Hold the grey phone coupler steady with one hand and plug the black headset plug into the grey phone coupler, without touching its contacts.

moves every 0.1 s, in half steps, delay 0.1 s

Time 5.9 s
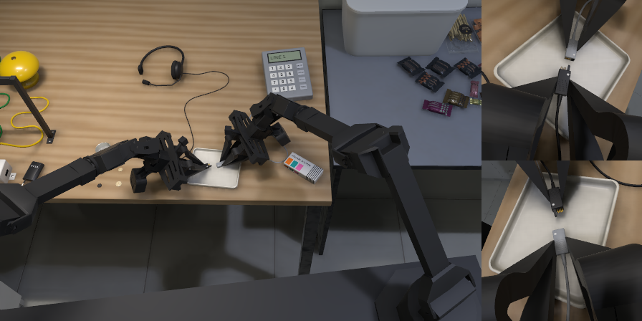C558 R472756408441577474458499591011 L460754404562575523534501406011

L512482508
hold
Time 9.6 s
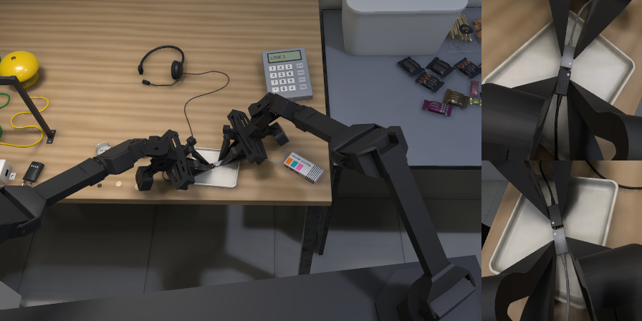C558 R470756408441576474459499591011 L464755405558577524533505406011

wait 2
R461476474499494506500 L533428499510502488500
R480478494503498503500 L517448504507500492500
R495480507504500501500 L506460507505500497500
R508484519506502499500 L496468511504500499500
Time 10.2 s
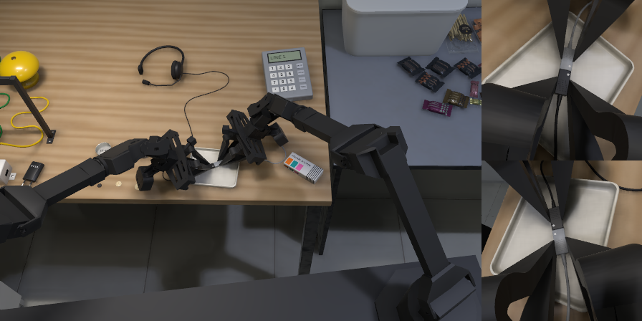C558 R470756408441576474459499591011 L464755405558577525533505406011

R511486522 L494470511
R513484524
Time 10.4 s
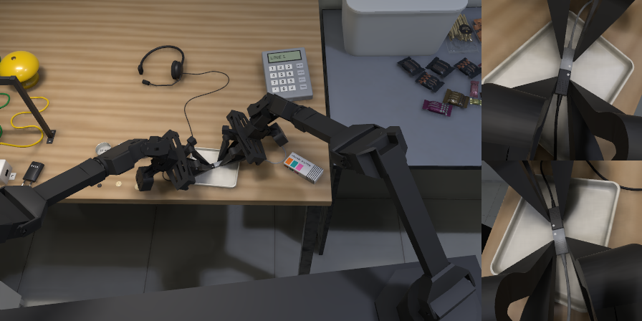C558 R470756408441577474459500591011 L464755405558578525534505406011

hold
hold
R503480516504502501516 L502462510505500497516
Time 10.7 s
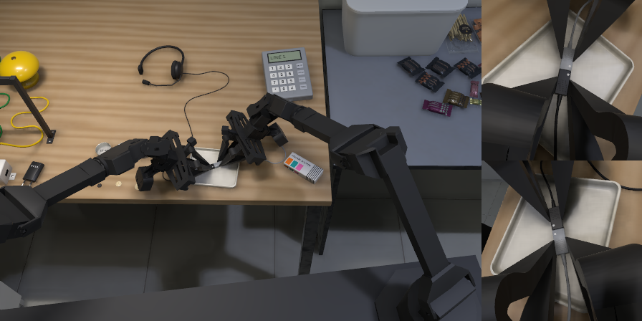C558 R470756408442577474459500591011 L464755405558578524533505406011

R497470507504500501500 L506450507507500494500
R493444506505500503500 L505424505
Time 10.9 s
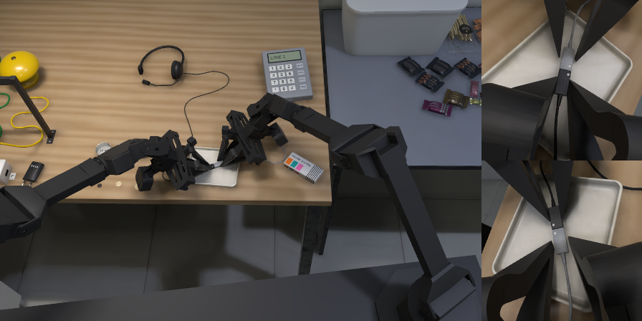C558 R471756408442577474459500591027 L464755405558578524533505406013

R497412507507500505500 L499394504
R509382514 L485364499508498492500
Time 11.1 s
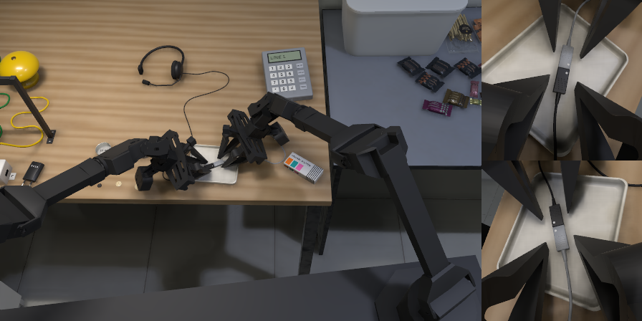C558 R471756408442577474459500591027 L463755405558578524533505406027

R522354524 L472342496
R540344534 L455340492
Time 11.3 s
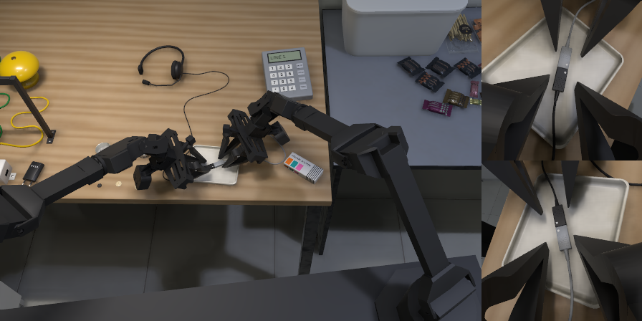C558 R472756408443578473459502591027 L463753404557579524533504406027

R554350541 L446352487
R556368541512500508500 L446370485
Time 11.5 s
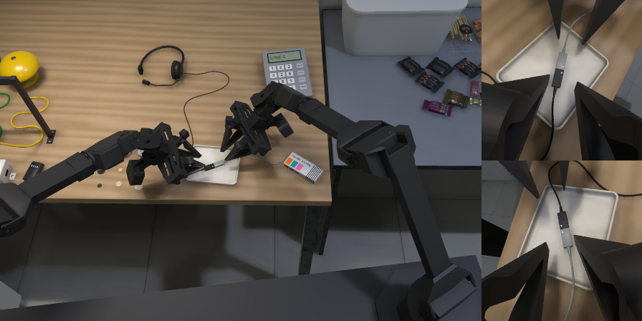C558 R474747409443578473459502591027 L460744403558578525534505406027

R547388535 L454390486
R530410524 L469412490
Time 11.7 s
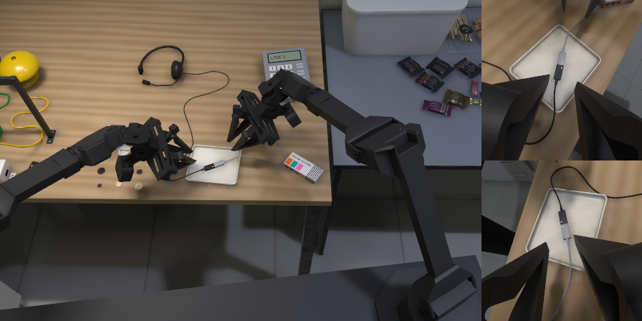C558 R479740411443577473459502591027 L455737402558578525534505406027

hold
hold
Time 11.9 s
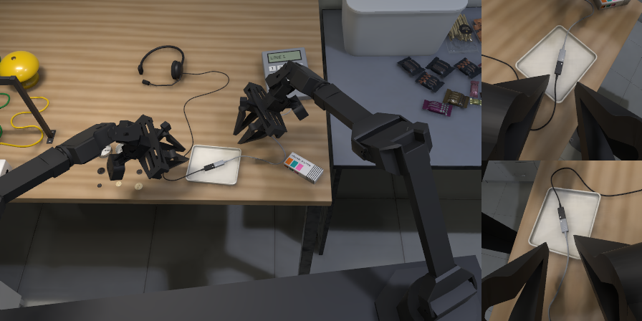C558 R482738413443577473459502591027 L453734401558578525534505406027

R498438509
hold
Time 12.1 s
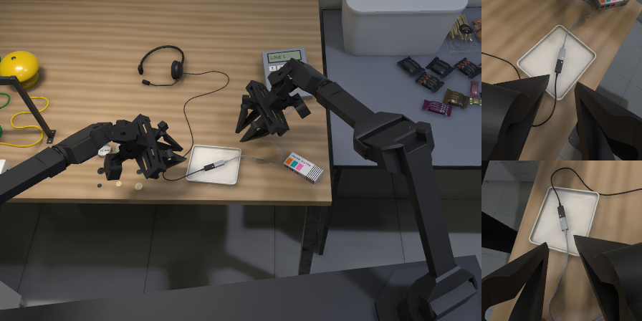C558 R483737413443577473459502591027 L452733400558578525534505406027

hold
hold
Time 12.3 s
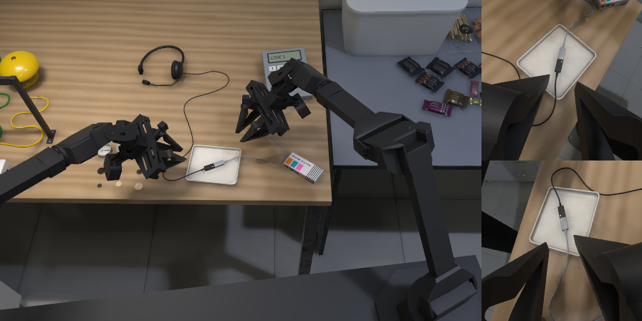C558 R483737413443577473459502591027 L452733400558578525534505406027

hold
hold
